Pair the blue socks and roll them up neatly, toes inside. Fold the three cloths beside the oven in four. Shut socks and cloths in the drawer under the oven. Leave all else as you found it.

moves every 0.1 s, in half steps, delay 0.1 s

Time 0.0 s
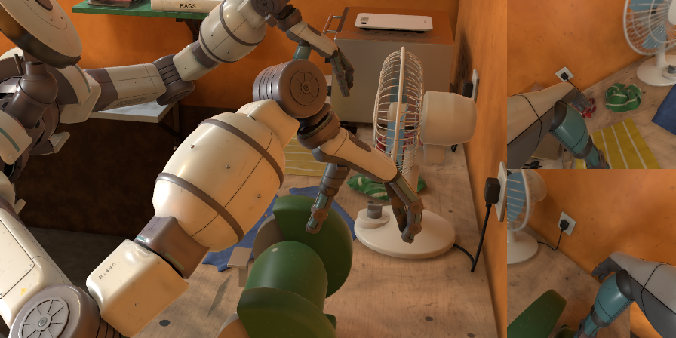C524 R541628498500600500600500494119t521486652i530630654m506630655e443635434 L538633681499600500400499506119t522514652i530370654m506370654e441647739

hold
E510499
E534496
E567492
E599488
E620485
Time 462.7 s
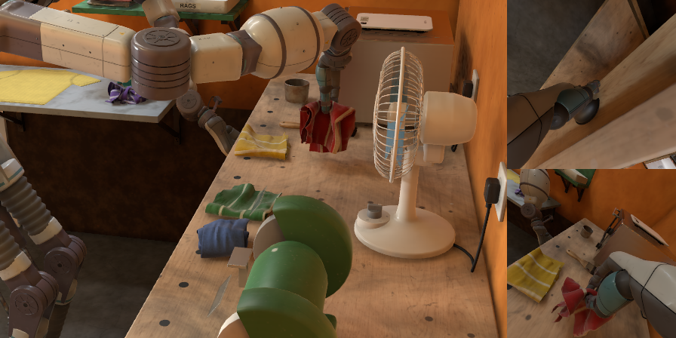C524 R547645683499600497519504598004t523549651i530573653m506575653e454593595 L506701758587484454490402516000t583382598i533399629m507395637e413598846

Li500502500
hold
R496496498
L490498503
Lm499505499
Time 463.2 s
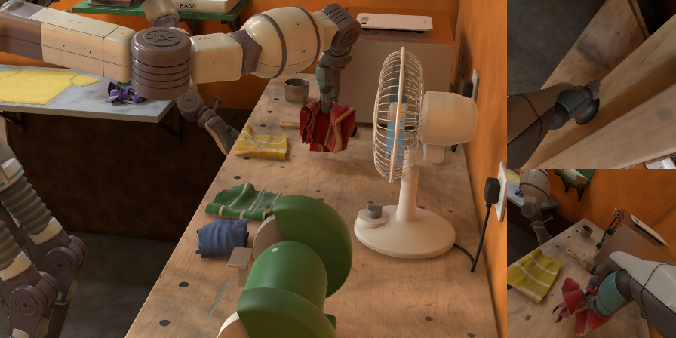C524 R546645683499600497519504598004t523549651i530573653m506575653e454593594 L506701758587484454491402516000t583382598i533400629m507395637e413598846

R496498500
hold
hold
Li500502500m500504499
hold
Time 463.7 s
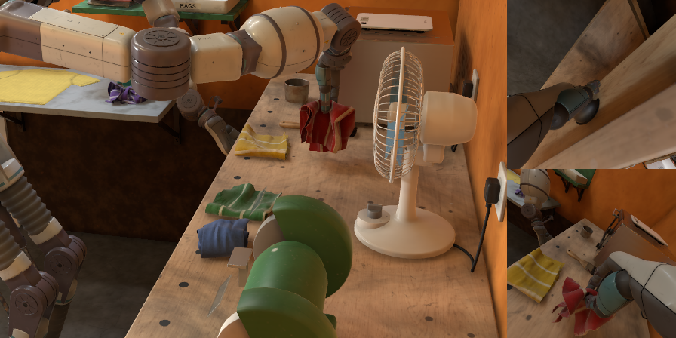C524 R546645683499600497519504598004t523549651i530573653m506575653e454593594 L506701758587484454491402516000t583382598i533399630m506395637e413598846

hold
Lm500504498
hold
hold
hold
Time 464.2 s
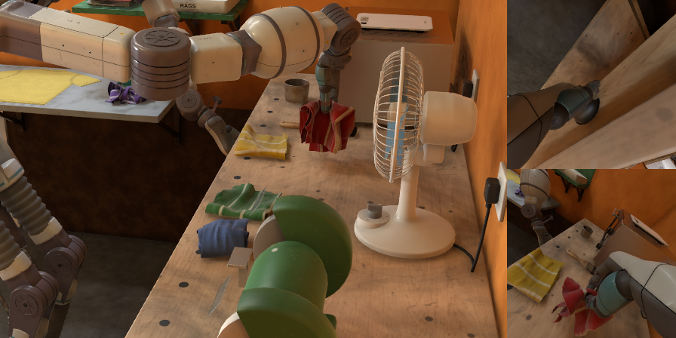C524 R546645683499600497519504598004t523549651i530573653m506575653e454593594 L506701758587484454491402516000t583382598i533399630m507395637e413598846

hold
hold
hold
Li499502499
hold
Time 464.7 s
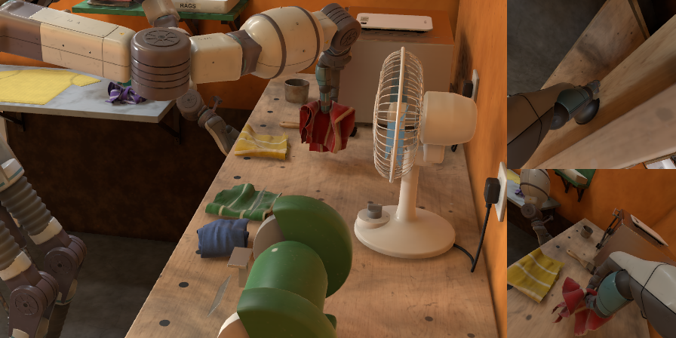C524 R546645683499600497519504598004t523549651i530573653m506575653e454593594 L506701758587484454491402516000t583382598i533399630m507395637e413598846

Lm499503498
R494498499 L484498503
R490498497 L478498504
R486496497 L472500506
R484496497 L470498507
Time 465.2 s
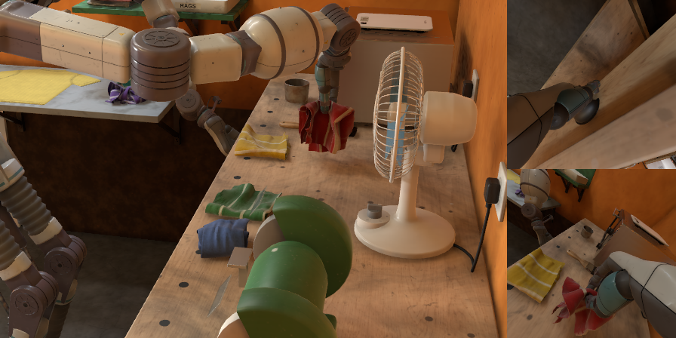C524 R545645682499600496519504598004t523549651i530573653m506575653e453593593 L504701758587484454491402516000t583382598i533399629m507395637e412598846

R482498498 L470498507i500502500
R484498497498500500500 L472498506
R482498496 L472498506
R480498496 L468498507m500502500
R478498496 L464498507
